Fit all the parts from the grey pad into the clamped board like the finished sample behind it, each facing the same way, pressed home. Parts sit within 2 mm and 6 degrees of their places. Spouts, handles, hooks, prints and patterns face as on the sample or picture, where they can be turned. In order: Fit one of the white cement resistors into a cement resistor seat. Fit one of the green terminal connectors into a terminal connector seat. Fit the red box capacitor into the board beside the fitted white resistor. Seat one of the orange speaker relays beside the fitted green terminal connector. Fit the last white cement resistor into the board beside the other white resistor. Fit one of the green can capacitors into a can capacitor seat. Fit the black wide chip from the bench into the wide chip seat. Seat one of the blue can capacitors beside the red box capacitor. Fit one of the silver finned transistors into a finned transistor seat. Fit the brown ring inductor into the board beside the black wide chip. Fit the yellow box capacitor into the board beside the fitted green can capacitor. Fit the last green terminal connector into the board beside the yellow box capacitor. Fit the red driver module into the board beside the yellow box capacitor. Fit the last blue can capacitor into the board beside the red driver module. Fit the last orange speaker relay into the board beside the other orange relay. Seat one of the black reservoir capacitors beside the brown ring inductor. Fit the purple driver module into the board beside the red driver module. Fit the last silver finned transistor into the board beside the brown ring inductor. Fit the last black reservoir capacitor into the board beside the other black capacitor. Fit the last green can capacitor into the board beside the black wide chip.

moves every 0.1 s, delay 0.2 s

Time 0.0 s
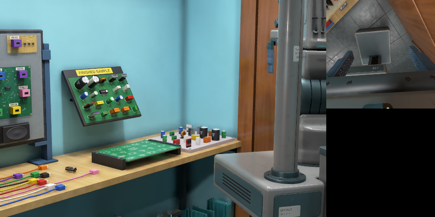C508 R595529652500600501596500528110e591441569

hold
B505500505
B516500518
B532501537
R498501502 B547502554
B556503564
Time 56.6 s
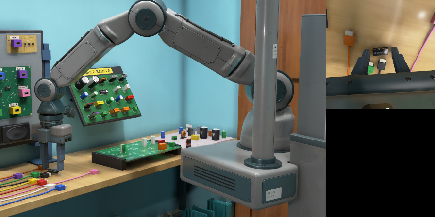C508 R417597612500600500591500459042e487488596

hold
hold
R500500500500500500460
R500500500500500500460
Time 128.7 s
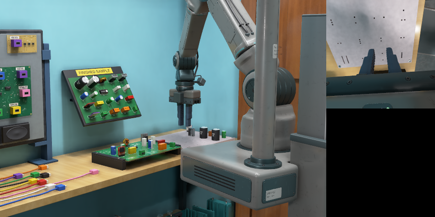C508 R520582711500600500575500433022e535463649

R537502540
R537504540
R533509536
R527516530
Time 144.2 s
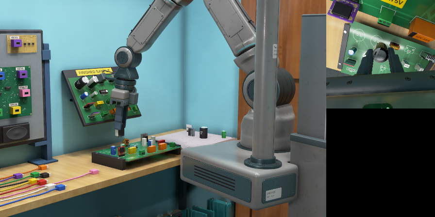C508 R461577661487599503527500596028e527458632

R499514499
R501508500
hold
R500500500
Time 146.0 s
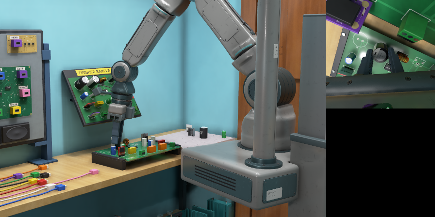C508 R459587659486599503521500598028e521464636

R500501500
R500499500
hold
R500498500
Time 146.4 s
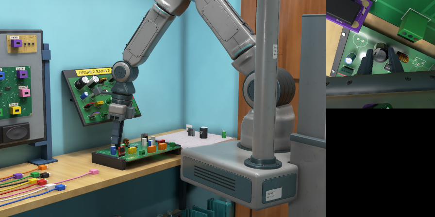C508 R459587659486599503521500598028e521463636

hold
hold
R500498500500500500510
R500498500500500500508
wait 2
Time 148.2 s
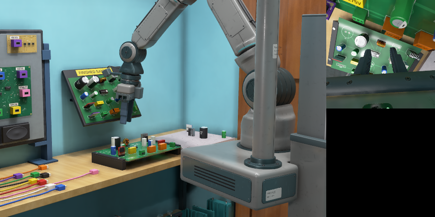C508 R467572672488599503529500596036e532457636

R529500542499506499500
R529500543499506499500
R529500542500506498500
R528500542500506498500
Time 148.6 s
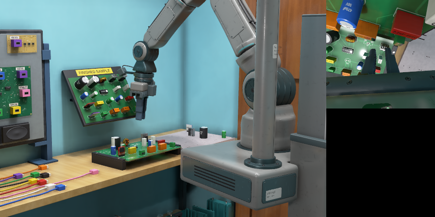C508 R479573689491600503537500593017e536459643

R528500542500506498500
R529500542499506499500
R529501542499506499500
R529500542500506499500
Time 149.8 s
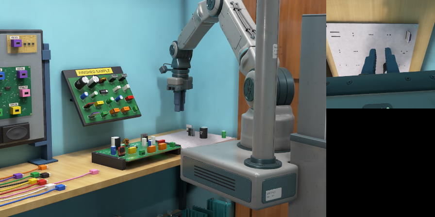C508 R516575744498600501561500579017e547480672

R515525521500504499500
R507519511500502499500
R502511504
R501505501
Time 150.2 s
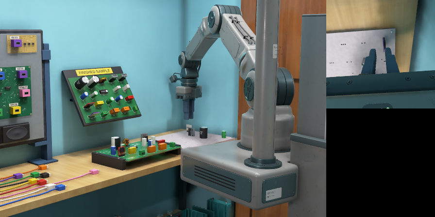C508 R523585754499600500566501575017e548490679

hold
R500500500
hold
R500503500
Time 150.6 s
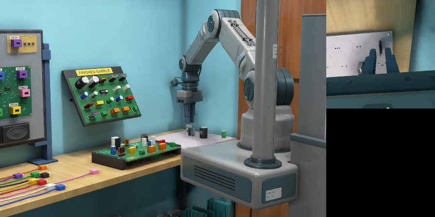C508 R524588756500600500566500575017e548492680

R500508500
R500512500
R500514500
R500512500
R500508499
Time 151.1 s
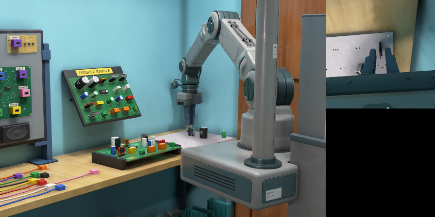C508 R524591756500600500566500575017e548494681

R500504500
hold
R500500500
R500499500500501500483
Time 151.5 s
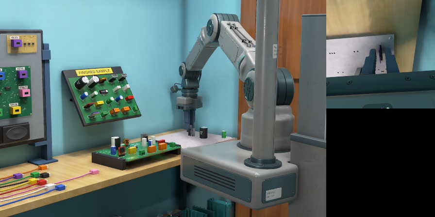C508 R524595756500600500566500575017e547496682

hold
hold
hold
R500499500
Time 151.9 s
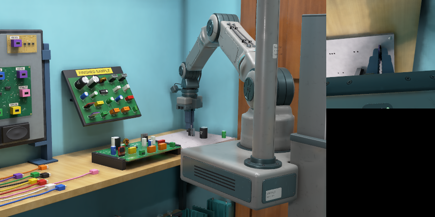C508 R524594756500600500567500574004e547496682

R500493500
R500485500
R499475498500499500500
R498470495500497500500
R494470486500492500500
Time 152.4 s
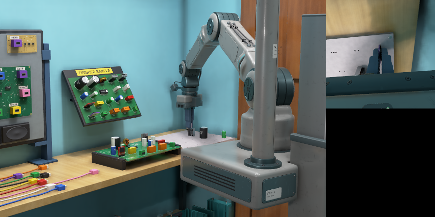C508 R524590756500600500567500574004e548493680

R490476474500487500500
R484486461500483500500
R480494452500482500500
R478499447499482500500
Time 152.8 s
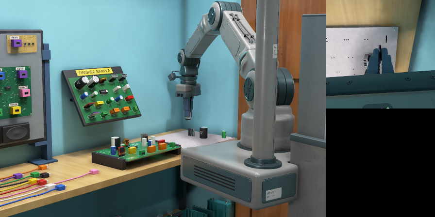C508 R521580748500600500556500583004e548481673

R477499446499482500500
R478500447500482500500
R477500447500482500500
R478500447500482500500
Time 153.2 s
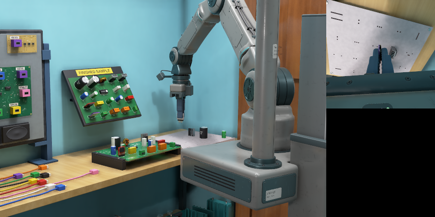C508 R512579727500600500533500594004e546469662

R478499446499482500500
R478499446499481500500
R478500447499481500500
R477500447500482500500
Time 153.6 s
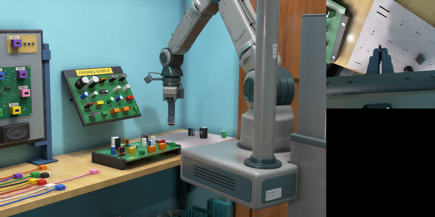C508 R503579705500600500508500600004e544462652

R478500447500482500500
R478500446500482500500
R478500447499482500500
R478500447499482500500
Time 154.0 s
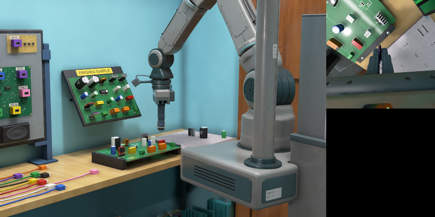C508 R493579683500600501481499598004e541457644

R478500447499482500500
R478500447500482500500
R477500447500482500500
R478502447500482500500
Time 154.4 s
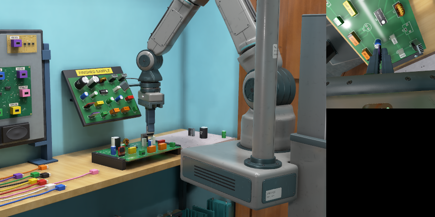C508 R484579661500600500457500590004e537455636

R479505449500482500500
R482512456499482500500
R486517466499484500500
R491517481499490501500
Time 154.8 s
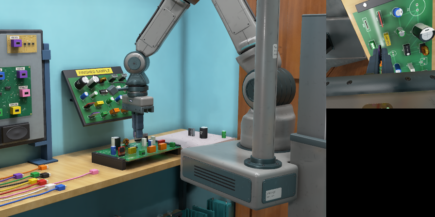C508 R476580642500600501438500578004e532455631

R496513491500495501500
R499507497
hold
hold
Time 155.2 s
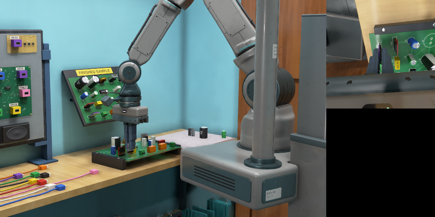C508 R472587632500600500426500567004e525458631

hold
hold
R500502501
R500504501
R500505501
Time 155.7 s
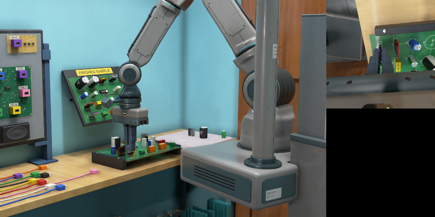C508 R472587632500600500426500567004e525458631

R500505500
R500508500
R500510500
R500511500
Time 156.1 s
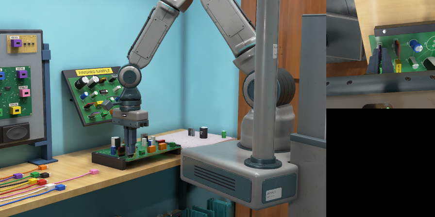C508 R472589632500600500426500567004e524459631

R500511500
hold
hold
R500507501
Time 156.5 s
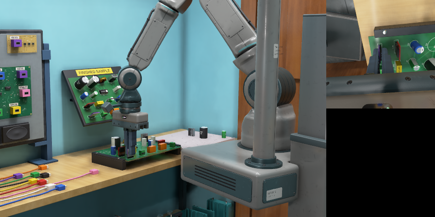C508 R472590632500600501426499567004e522460631

R500504501
R500501500
R500499500
hold
hold
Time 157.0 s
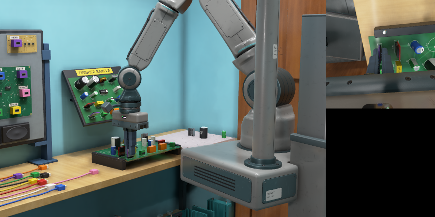C508 R472590632500600500426500567004e523460631

R500499500500500500510
R500499500500500500508
hold
hold
R500499500
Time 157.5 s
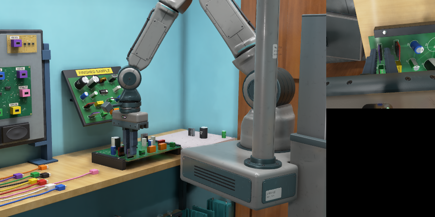C508 R472590632500600500426500567012e523460631

R500493500
R500486501
R501482501
R501482502
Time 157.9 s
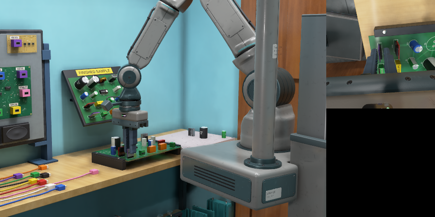C508 R472587632500600500426500567012e525458631

R505488510499500500500
R510495520
R517500533499500501500
R522500542499500501500
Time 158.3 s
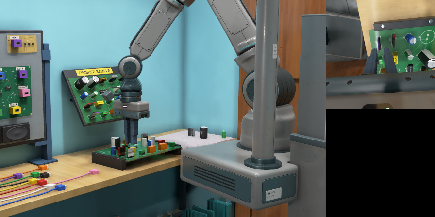C508 R473582635500600500426500567012e529456630

R525500548498500502500
R526500550498500502523
R526500551
R525500550499500501500
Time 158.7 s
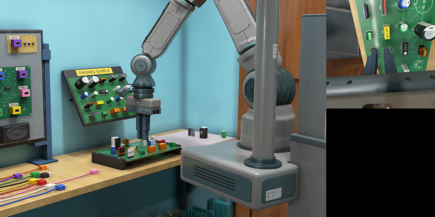C508 R482582652498600497426500567012e536456638

R525500550499500501500
R526500550499500501500
R526500550499500501500
R526500550499500501500
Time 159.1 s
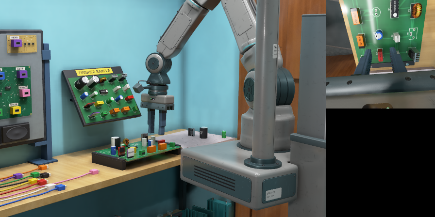C508 R493582673496600496425500567035e546458647

R525500551499500501500e524514525
R526500551499500501500e524515525
R526501551498500501500e521516523
R526501550499500501500e518517521
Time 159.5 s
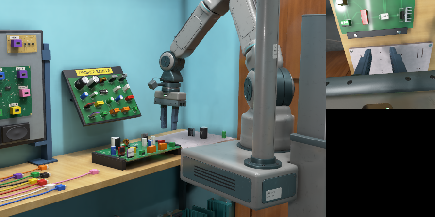C508 R505582696494600494425500567035e558464659

R525501550499500501500
R525500550499500502500
R525501550
R525502548499501501500
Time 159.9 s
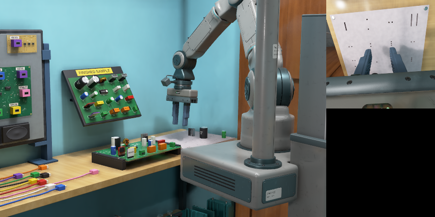C508 R514582714493599492425500566035e563469666

R521508541499500501500
R516513532499500501500
R509514519
R504511508
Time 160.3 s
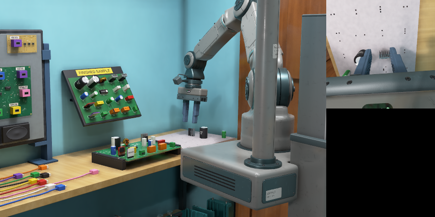C508 R524585734491599490425500567035e570482677

R501507502
hold
hold
hold
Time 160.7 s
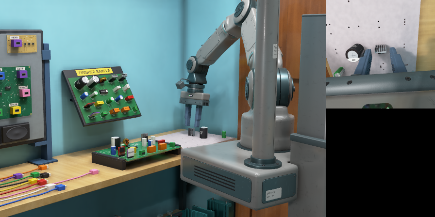C508 R525588736491599490426500567035e570485678

R500503500
R500507500
R500510500
R500510500
R500508500
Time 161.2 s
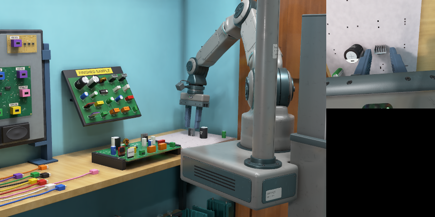C508 R525590737491599490426500567035e570486679

R500504500
hold
hold
R500500500500500500465
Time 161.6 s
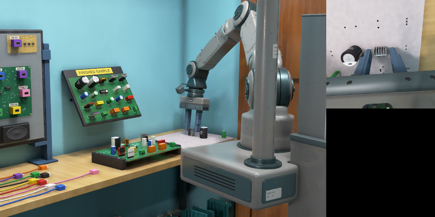C508 R525593737491599490426500567035e569487680

hold
hold
hold
R500496500
R500490500
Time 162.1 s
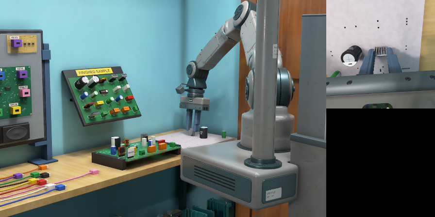C508 R525593737491599490426500567023e569487680

R500480499
R499471498500501500500
R495467494500506500500
R489468488500512500500
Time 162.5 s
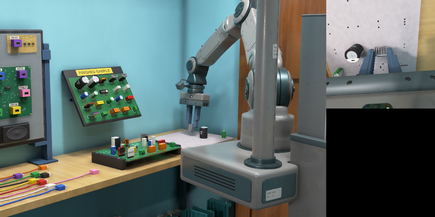C508 R525587736491599490426500567023e570485679

R483476481499516500500
R479486477499518500500
R478495476500519500500
R477499475500519500500
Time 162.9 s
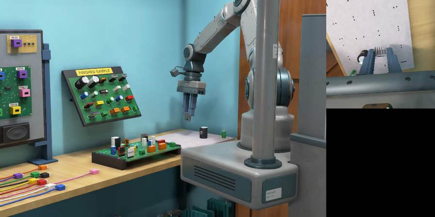C508 R519575729489599492441500581023e567474670

R477499474500519500500
R477500474500520500500
R476500474500520500500
R476500474500519500500
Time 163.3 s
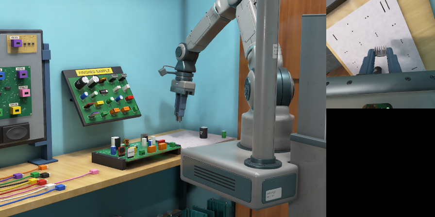C508 R511575720487599495462500593023e563469666

R477500474500519500500
R477499474500519500500
R477499474500520500500
R477500474500520499500
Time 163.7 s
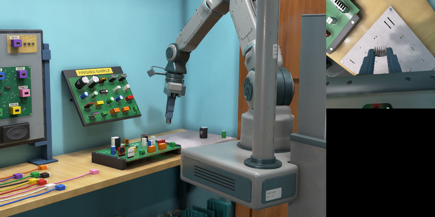C508 R501575710486599499489500599023e555464659

R477500474500519499500
R477500474500519500500
R477500474500520500500
R477500475500520500500
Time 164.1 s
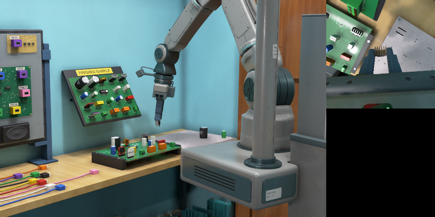C508 R490575698486599503521500598023e545459649

R476499475500519500500
R477500474500519500500
R478503475500520500500
R479507477500519500500
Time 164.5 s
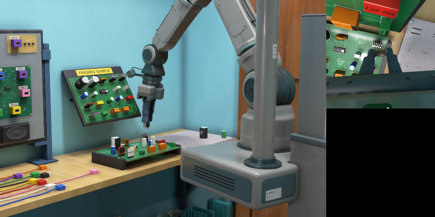C508 R481575687488599507547500588023e537458642

R484512482500516500500
R490519488500510500500
R496520495500505500500
R499518499500502500500
